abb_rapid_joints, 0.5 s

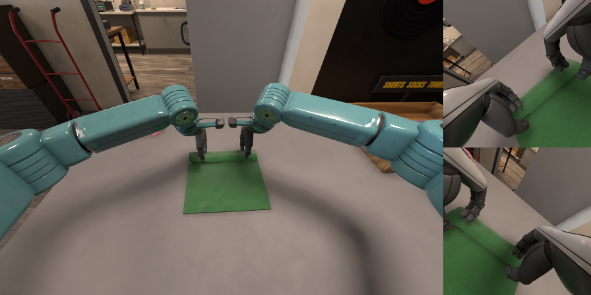R joints 94 25 -85 87 63 -75 64, 600 -78 884, -19 9 -98, 98 3 -19, 28, tips 15 25 124, 21 68 125, 4 68 125. L joints 90 22 -79 88 57 -81 69, 590 62 883, -19 -10 -98, -98 -4 20, 27, tips 15 -26 124, 21 -68 125, 4 -68 125. Torso joints 225. Base. Head 0 43. Camera 186 0 1284, 73 0 -68, 0 -100 0
T_ROB_R: MoveAbsJ [94.4,25.3,-85.1,86.8,62.6,-74.5,64.2], vmax, fine, tool0;
T_ROB_R: g_MoveTo 27.7;
T_ROB_R: Set_thumb [15.0,25.4,124.1];
T_ROB_R: Set_index [21.1,67.6,124.9];
T_ROB_R: Set_middle [4.0,68.5,125.0];
T_ROB_L: MoveAbsJ [90.1,22.4,-79.1,88.0,57.2,-81.5,69.0], vmax, fine, tool0;
T_ROB_L: g_MoveTo 27.5;
T_ROB_L: Set_thumb [14.6,-25.9,123.8];
T_ROB_L: Set_index [21.0,-68.4,125.5];
T_ROB_L: Set_middle [4.0,-68.3,125.1];
Set_torso [224.7];
Set_base [0.0,0.0,0.0];
Set_head [0.0,42.9];

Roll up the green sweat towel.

T_ROB_R: MoveAbsJ [94.3,24.4,-84.8,84.1,63.8,-74.5,62.3], vmax, fine, tool0;
T_ROB_R: g_MoveTo 27.4;
T_ROB_R: Set_thumb [15.2,25.8,124.1];
T_ROB_R: Set_middle [4.1,68.0,125.0];
T_ROB_L: MoveAbsJ [90.1,21.8,-78.9,85.8,58.2,-81.3,67.5], vmax, fine, tool0;
T_ROB_L: g_MoveTo 27.6;
T_ROB_L: Set_thumb [14.8,-25.7,123.9];
T_ROB_L: Set_index [20.9,-67.9,125.5];
T_ROB_L: Set_middle [4.0,-67.9,125.1];
Set_base [0.0,-0.2,0.0];
